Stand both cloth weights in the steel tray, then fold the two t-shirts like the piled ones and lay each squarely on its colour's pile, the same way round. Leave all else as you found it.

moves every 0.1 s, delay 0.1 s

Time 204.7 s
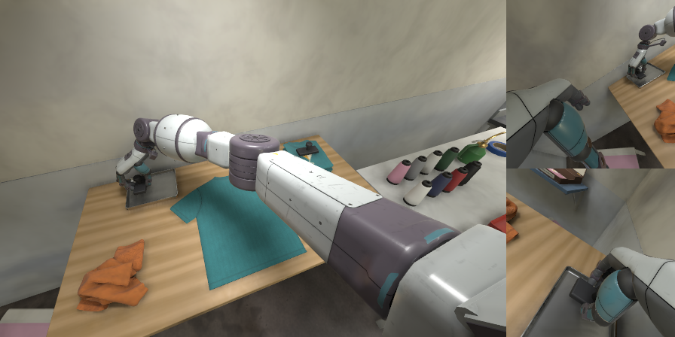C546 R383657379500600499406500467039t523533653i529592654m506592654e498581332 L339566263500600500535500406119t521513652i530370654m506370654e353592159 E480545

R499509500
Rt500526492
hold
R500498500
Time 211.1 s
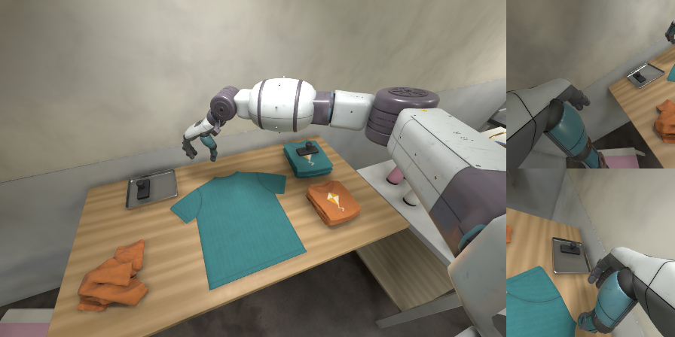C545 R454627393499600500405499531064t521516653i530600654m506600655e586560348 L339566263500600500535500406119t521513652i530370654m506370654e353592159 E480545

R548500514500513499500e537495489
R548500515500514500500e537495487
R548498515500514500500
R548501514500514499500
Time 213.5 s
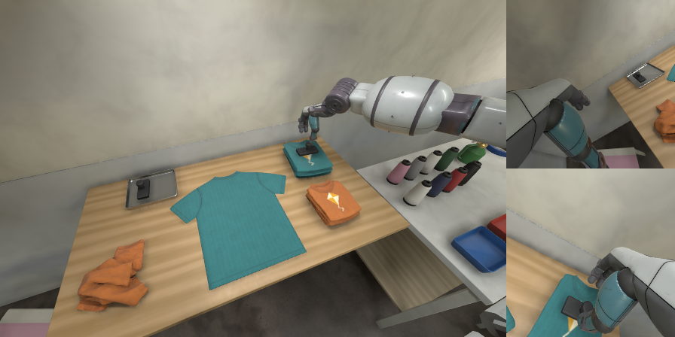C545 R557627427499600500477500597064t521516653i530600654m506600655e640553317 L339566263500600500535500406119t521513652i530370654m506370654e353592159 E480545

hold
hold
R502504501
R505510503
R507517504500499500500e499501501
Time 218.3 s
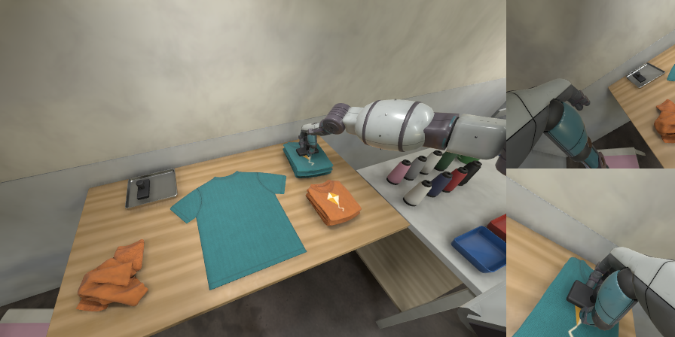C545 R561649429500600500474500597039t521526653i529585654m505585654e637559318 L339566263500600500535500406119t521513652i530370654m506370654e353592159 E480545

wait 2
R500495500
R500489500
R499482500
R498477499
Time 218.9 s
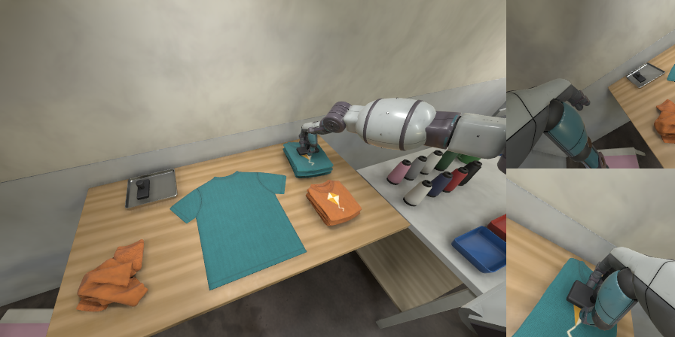C546 R561645429500600500474500597039t521526653i529585654m505585654e638558317 L339566263500600500535500406119t521513652i530370654m506370654e353592158 E480545

R495475497
R492478496
R492484497
R494490498
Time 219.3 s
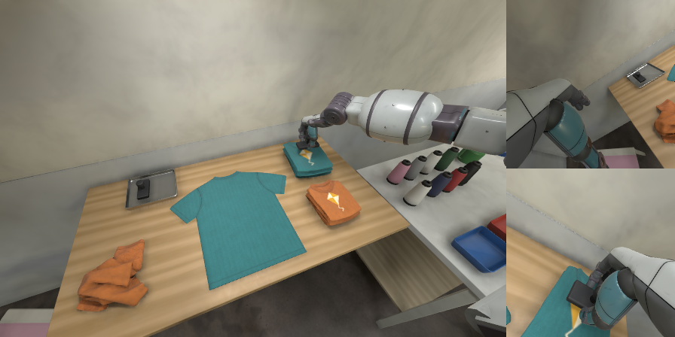C545 R558638428500600500474500597039t521526653i529585654m505585654e639557317 L339566263500600500535500406119t521513652i530370654m506370654e353592159 E480545

R497494499
hold
hold
hold
R489497496500497499500
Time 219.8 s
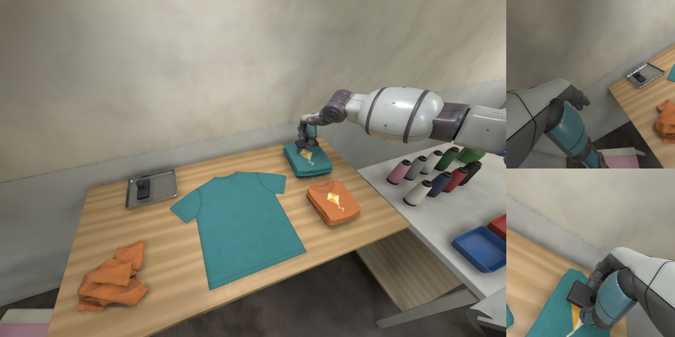C545 R557636428500600500474500597039t521526653i529585654m505585654e639556317 L339566263500600500535500406119t521513652i530370654m506370654e353592159 E480545

R477495492500494499500
R465493487500491500500e493499507
R458493485500489500500e491498509
R455493484500488500500e488500511
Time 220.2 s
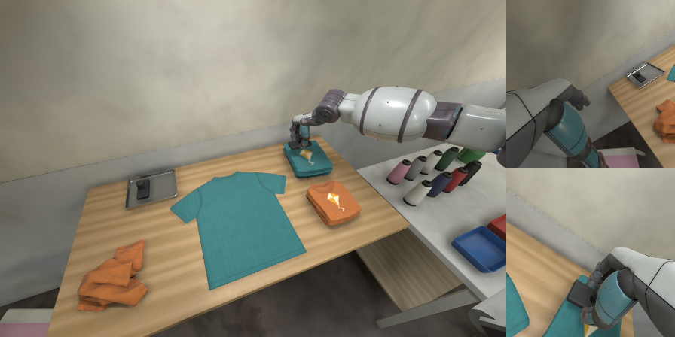C546 R546635424500600500465500594039t521526653i529585654m505585654e637556319 L339566263500600500535500406119t521513652i530370654m506370654e353592159 E480545

R455493484500488500500e487501512
R454493484500488500500e485501513
R454495484500488500500e483502514
R454495485500488500500e482501514
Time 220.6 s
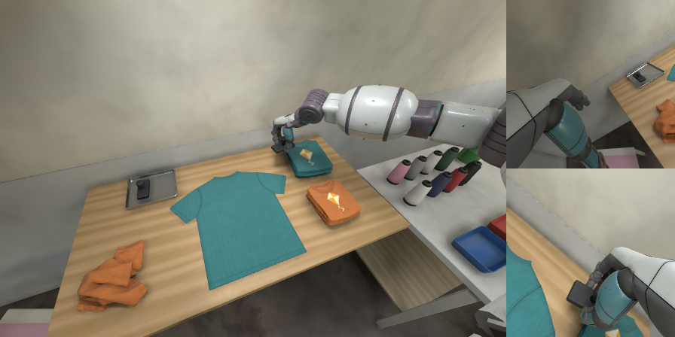C546 R524633416500600500446500584039t521526653i529585654m505585654e629557326 L339566263500600500535500406119t521513652i530370654m506370654e353592159 E480545

R455497485499488500500t501528493m501489497e481502515
R455496485500488500500e479502515
R454496485500488500500e478503515
R454495486500488501500e477502515
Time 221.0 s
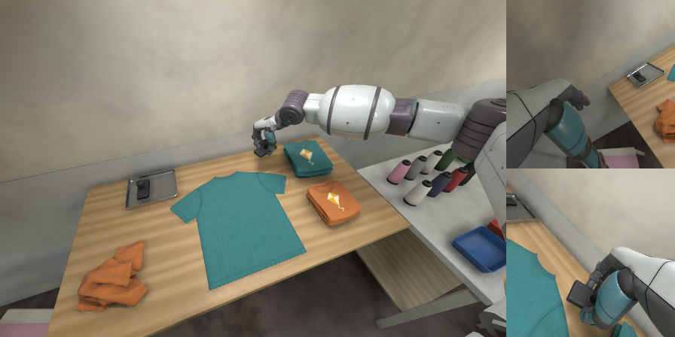C546 R507632410501600500433500575039t521526653i529585654m506585655e622558331 L339566263500600500535500406119t521513652i530370654m506370654e353592159 E480545

R455498485500488500500e474503516
R454496486500488500500e473502515
R454497485500487500500e471503515
R454499485500487501500e470503515
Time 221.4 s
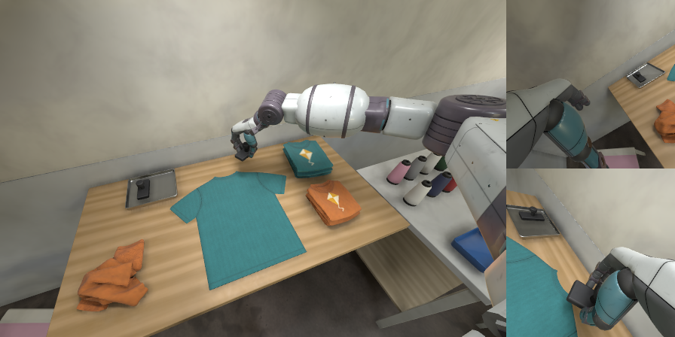C545 R484632403501600500419501559039t521526653i529585654m506586655e608560339 L339566263500600500535500406119t521513652i530370654m506370654e353592159 E480545

R455499486500487501500e469503514
R455498487500487500500e467504514
R454498487500487500500e465504513
R454501486500487500500e463505512
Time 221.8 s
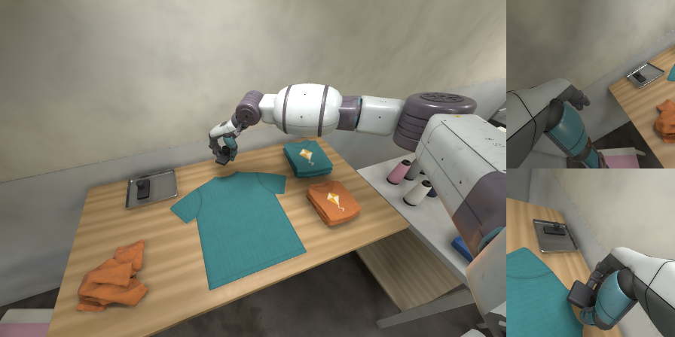C545 R467632398501600500410500544039t521526653i529585654m506586655e597561344 L339566263500600500535500406119t521513652i530370654m506370654e353592159 E480545

R453499488500487501500e462504511
R454501487500487500500e460505510
R454502488500487500500e459506508
R453500489500487501500e457506507
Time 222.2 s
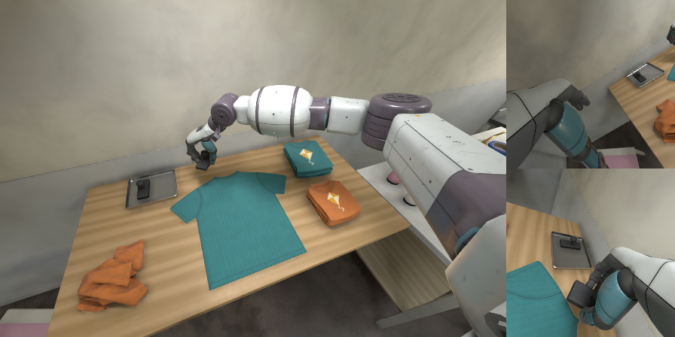C545 R444634392501600500403501523039t520526653i529585654m506586655e576564349 L339566263500600500535500406119t521513652i530370654m506370654e353592159 E480545

R454503489500488500500e456508505
R454504489501487500500e454509503
R454504489501486500500e452509500
R454506490500485500500e450511497
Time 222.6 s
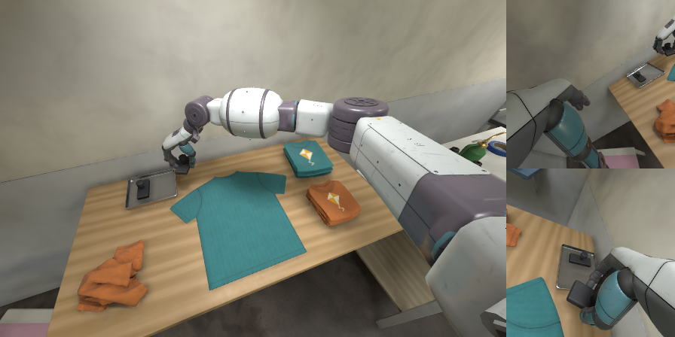C545 R424636387501600500400501503039t520526653i529585654m506586655e555568350 L339566263500600500535500406119t521513652i530370654m506370654e353592159 E480545

R455508491500485501500e447511496
R458510493501484501500e447510493
R462511496501484500500e446510489
R468519498500486500500e448513486
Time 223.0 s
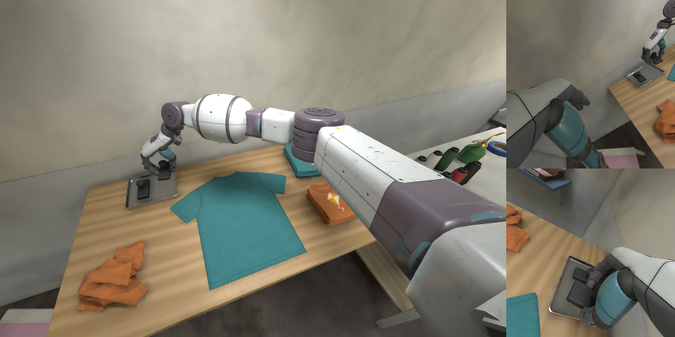C546 R407640384500600500402500482039t520526653i529585654m506586655e538572348 L339566263500600500535500406119t521513652i530370654m506370654e353592159 E480545

R475529500500489500500e453516484
R486533501501492500500e466516486
R494531501e480514489
R500526500501499500500e490512492
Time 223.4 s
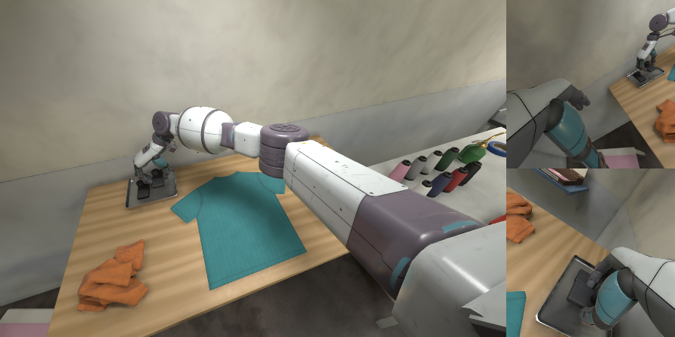C546 R398655384501600500406500467039t520526653i529585654m506586655e516580340 L339566263500600500535500406119t521513652i530370654m506370654e353592159 E480545

R501518499e494509495
R500509499e498504498
R499502499501500500500e500501500
Re500498501
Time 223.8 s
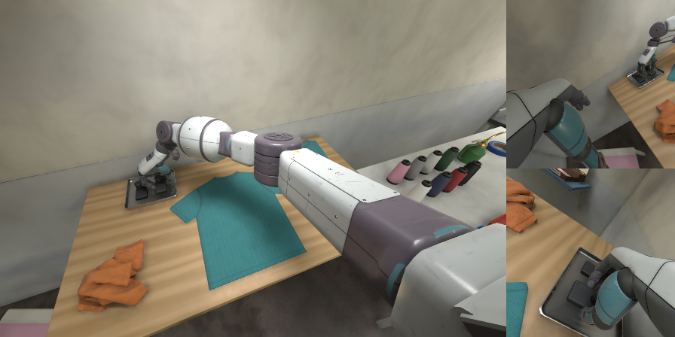C545 R398661384500600500406500467039t520525653i529585654m506585655e514583339 L339566263500600500535500406119t521513652i530370654m506370654e353592159 E480545

hold
hold
R500499500
R500500500
R500502500
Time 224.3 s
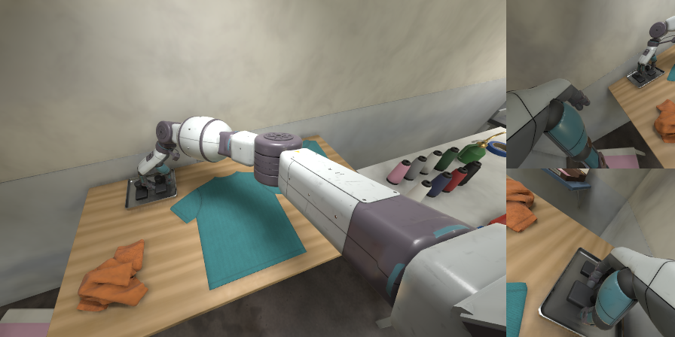C545 R398661384500600500406500467039t520526653i529585654m506585655e514583339 L339566263500600500535500406119t521513652i530370654m506370654e353592159 E480545

R500503499
R500503499
R500498500
hold
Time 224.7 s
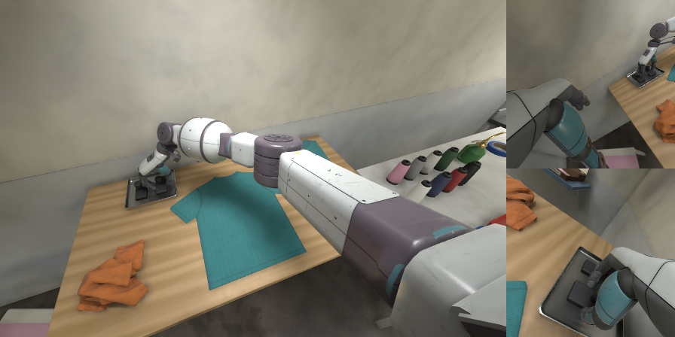C545 R398663385499600500406499467039t520526653i529585654m506585655e514584338 L339566263500600500535500406119t521513652i530370654m506370654e353592159 E480545

Rm501488495
hold
hold
hold
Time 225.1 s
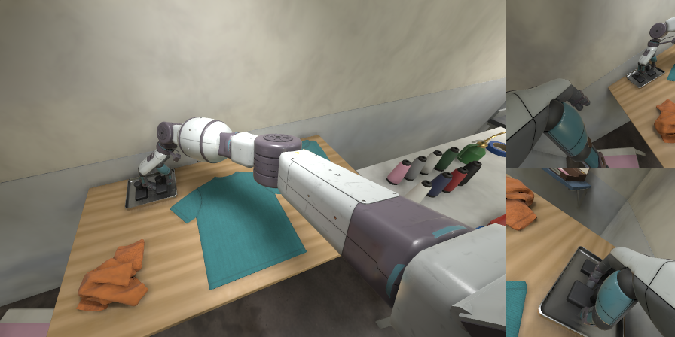C545 R398662385500600500406500467039t520525653i529584654m506585655e514584338 L339566263500600500535500406119t521513652i530370654m506370654e353592159 E480545

R500498499
R501498499
R502498500
R503498501
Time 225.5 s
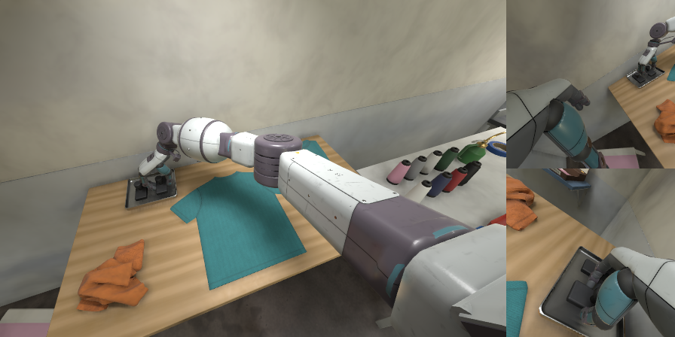C545 R398662384500600500406500467039t520525653i530584654m506585655e514584338 L339566263500600500535500406119t521513652i530370654m506370654e353592159 E480545

R503498501
R502499500
R501500500
R500501500
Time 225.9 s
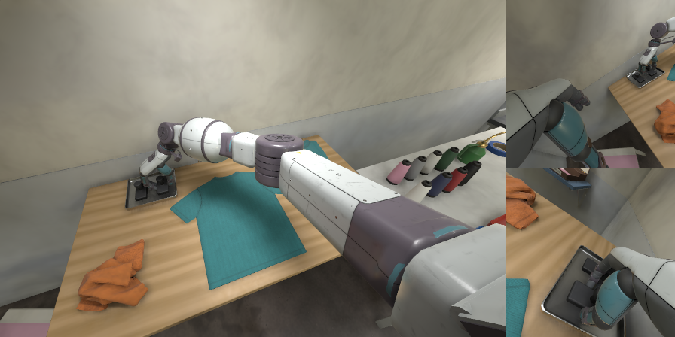C545 R399663385500600500406500467039t520525653i530584654m506585655e515584338 L339566263500600500535500406119t521513652i530370654m506370654e353592159 E480545

R500501500
R500501499
R500501500
hold
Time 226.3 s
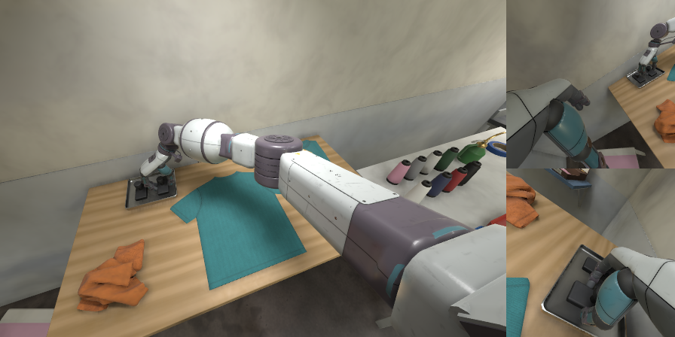C545 R399664385500600500406500467039t520525653i530584654m506585655e514585338 L339566263500600500535500406119t521513652i530370654m506370654e353592159 E480545

R500498500
hold
hold
hold
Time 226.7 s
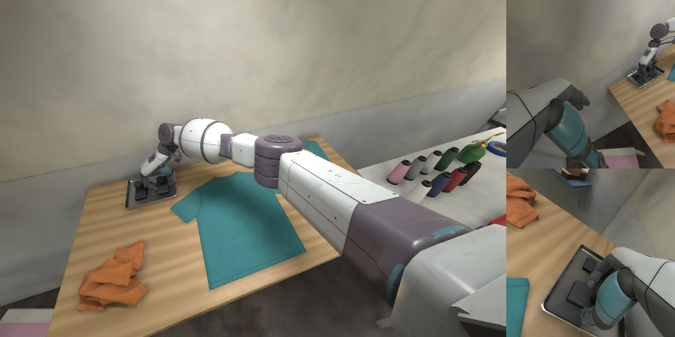C545 R399663385500600500406500467039t520525653i530584654m506585655e514584338 L339566263500600500535500406119t521513652i530370654m506370654e353592159 E480545

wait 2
R501499500t502524495i500486497m500490497
R502501500t501510499i500494499m500496499
Rt500499500i500500499m501500500
Ri500501500m500501500
hold
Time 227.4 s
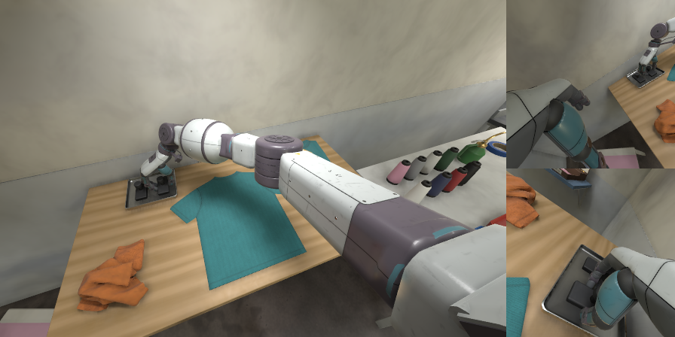C545 R399664385500600500406500467041t521524653i530585654m506586655e515585339 L339566263500600500535500406119t521513652i530370654m506370654e353592159 E480545

Rt500500499i500501500m500501500
Rt500498500i500502500m500502500
Rt500496500i500506500m500507500
Rt501497500i500507500m500508499
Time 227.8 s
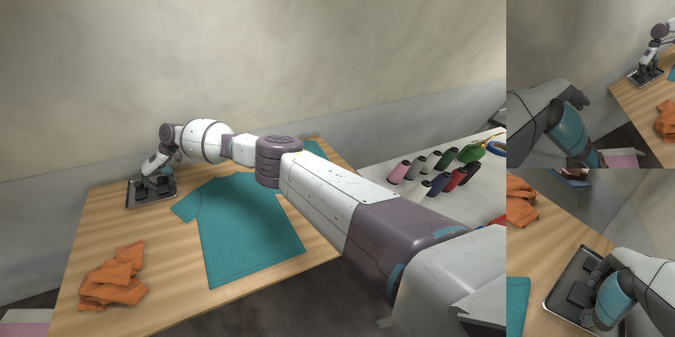C545 R400664385500600500406500467045t520522653i530587654m506588655e515585338 L339566263500600500535500406119t521513652i530370654m506370654e353592159 E480545

Rt501500500i500508500m500508499
Rt501502500m500505500
Ri500504500
hold
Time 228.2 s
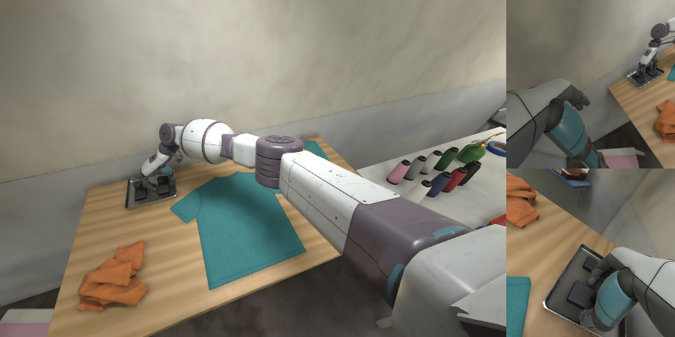C545 R400664385500600500406500467054t521522653i530595654m506596654e515585338 L339566263500600500535500406119t521513652i530370654m506370654e353592159 E480545

R500495500t500501500m499500500
R500488500m500499500
R500478501t500502500i500498500m500498500
R500471501i500497500m500497500
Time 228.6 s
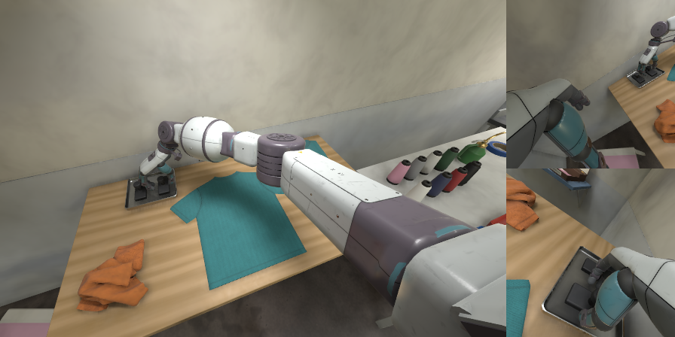C545 R400659385500600500406500467053t521522653i530596654m506596654e517583340 L339566263500600500535500406119t521513652i530370654m506370654e353592159 E480545

R501467500
R503467498e512483510
R509470496e519484511
R516473493t500499500e527488511
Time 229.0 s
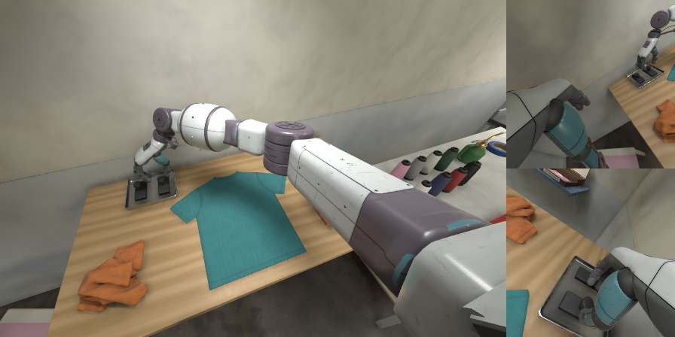C545 R401645384500600501406501467050t521523653i530594654m506593654e523576344 L339566263500600500535500406119t521513652i530370654m506370654e353592159 E480545

R518481492e527493509
R514487494
R507493496
R502498498
